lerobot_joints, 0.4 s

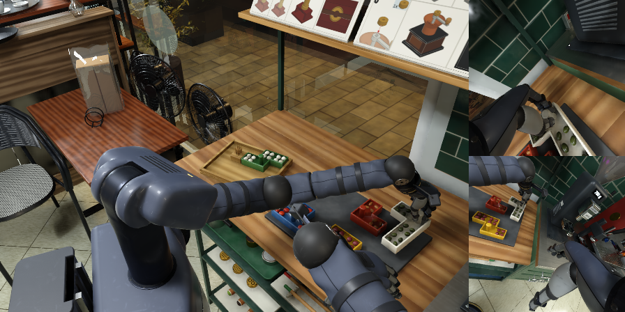R joints 114 35 -82 131 -98 97 -85, 405 -76 1090, 0 0 -100, 100 0 0, 96, tips 15 -12 123, 21 106 124, 4 106 125, -13 107 122, -28 104 102. L joints 71 11 -45 52 29 -76 32, 765 148 943, 1 0 -100, -99 -10 -1, 7, tips 14 -35 125, 24 -56 126, 6 -58 125, -10 -42 56, -22 -42 51. Torso joints 645. Base. Camera 90 -434 1761, 21 77 -60, 95 -31 -7
{"right_j1.pos": 113.6, "right_j2.pos": 35.3, "right_j3.pos": -82.1, "right_j4.pos": 131.4, "right_j5.pos": -98.2, "right_j6.pos": 97.2, "right_j7.pos": -85.2, "right_grip.pos": 100, "right_thumb_x.pos": 14.9, "right_thumb_y.pos": -12.0, "right_thumb_z.pos": 123.1, "right_index_x.pos": 21.1, "right_index_y.pos": 105.7, "right_index_z.pos": 124.2, "right_middle_x.pos": 3.9, "right_middle_y.pos": 106.3, "right_middle_z.pos": 125.3, "right_ring_x.pos": -12.5, "right_ring_y.pos": 106.7, "right_ring_z.pos": 121.6, "right_little_x.pos": -28.2, "right_little_y.pos": 104.4, "right_little_z.pos": 102.2, "left_j1.pos": 71.5, "left_j2.pos": 11.0, "left_j3.pos": -44.8, "left_j4.pos": 52.2, "left_j5.pos": 28.6, "left_j6.pos": -75.9, "left_j7.pos": 32.1, "left_grip.pos": 7, "left_thumb_x.pos": 14.5, "left_thumb_y.pos": -34.6, "left_thumb_z.pos": 124.8, "left_index_x.pos": 24.5, "left_index_y.pos": -55.5, "left_index_z.pos": 126.2, "left_middle_x.pos": 5.6, "left_middle_y.pos": -57.6, "left_middle_z.pos": 125.0, "left_ring_x.pos": -10.4, "left_ring_y.pos": -41.7, "left_ring_z.pos": 56.3, "left_little_x.pos": -22.0, "left_little_y.pos": -41.9, "left_little_z.pos": 51.1, "t1.pos": 645.0, "forward.pos": 0.0, "left.pos": 0.0, "turn_left.pos": 0.0}

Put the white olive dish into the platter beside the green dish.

{"right_j1.pos": 113.6, "right_j2.pos": 35.2, "right_j3.pos": -82.1, "right_j4.pos": 131.4, "right_j5.pos": -98.2, "right_j6.pos": 97.3, "right_j7.pos": -85.0, "right_grip.pos": 100, "right_thumb_x.pos": 14.9, "right_thumb_y.pos": -12.0, "right_thumb_z.pos": 123.1, "right_index_x.pos": 21.1, "right_index_y.pos": 105.6, "right_index_z.pos": 124.3, "right_middle_x.pos": 3.9, "right_middle_y.pos": 106.3, "right_middle_z.pos": 125.3, "right_ring_x.pos": -12.6, "right_ring_y.pos": 106.7, "right_ring_z.pos": 121.6, "right_little_x.pos": -28.2, "right_little_y.pos": 104.3, "right_little_z.pos": 102.2, "left_j1.pos": 70.8, "left_j2.pos": 14.2, "left_j3.pos": -43.9, "left_j4.pos": 58.0, "left_j5.pos": 28.2, "left_j6.pos": -80.6, "left_j7.pos": 35.0, "left_grip.pos": 0, "left_thumb_x.pos": 16.7, "left_thumb_y.pos": -53.0, "left_thumb_z.pos": 118.6, "left_index_x.pos": 22.1, "left_index_y.pos": -45.9, "left_index_z.pos": 122.9, "left_middle_x.pos": 5.6, "left_middle_y.pos": -49.6, "left_middle_z.pos": 122.0, "left_ring_x.pos": -10.4, "left_ring_y.pos": -43.7, "left_ring_z.pos": 55.3, "left_little_x.pos": -21.6, "left_little_y.pos": -42.0, "left_little_z.pos": 50.9, "t1.pos": 645.1, "forward.pos": 0.1, "left.pos": 0.0, "turn_left.pos": 0.0}
